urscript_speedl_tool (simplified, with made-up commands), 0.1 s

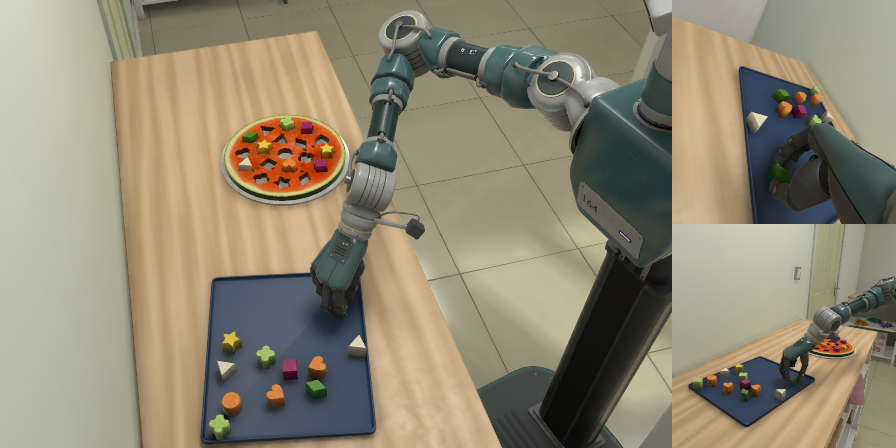R 11 1033 752, 1 100 -1, -56 0 -83, 18, tips 15 29 125, 24 62 126, 7 62 126, -10 40 66, -21 39 60. Base. Camera 1067, 0 74 67, 100 0 0

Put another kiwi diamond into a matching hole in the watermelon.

speedl(in_tool([-0.005, -0.004, -0.010, 0.00, 0.00, 0.00]), a=5)
rq_move(249)
set_thumb([0.000, 0.022, -0.008])
set_index([0.001, 0.031, -0.009])
set_middle([0.000, 0.030, -0.008])
set_ring([0.000, 0.000, 0.000])
set_little([0.000, 0.000, 0.000])
set_base([0.000, 0.000, 0.00])
